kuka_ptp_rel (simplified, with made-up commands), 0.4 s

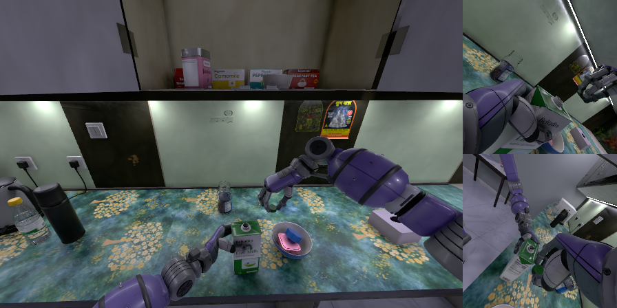R joints 90 41 -59 77 106 -82 -61, 536 -149 1057, 4 6 -100, -2 100 6, 19, tips 15 31 123, 24 65 125, 6 66 125, -10 43 55. L joints 47 30 -57 93 -140 1 -95, 510 -60 953, 7 -99 -14, -100 -7 0, 54, tips 15 -12 125, 21 -80 126, 4 -81 126, -13 -81 121. Torso joints 484. Camera 150 -3 1411, 92 -2 -40, -3 -100 0

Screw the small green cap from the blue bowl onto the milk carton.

R: PTP_REL {A1 5.49, A2 -13.69, A3 -1.41, A4 -13.86, A5 2.17, A6 -18.46, A7 -24.58}
R: GRIP(4.8)
R: SET_thumb({thumb_x -1.3, thumb_y -1.1, thumb_z 0.9})
R: SET_middle({middle_x -0.7, middle_y -1.2, middle_z -1.4})
L: GRIP(38.6)
